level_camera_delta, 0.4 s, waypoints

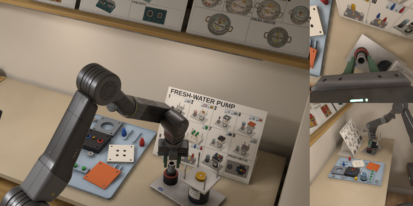R 106 1119 1244, 0 99 16, 100 0 -3, 37. Base. Camera 1219, 2 56 83, 100 -4 0

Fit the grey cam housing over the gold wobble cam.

R500448500500500500501 B500500500
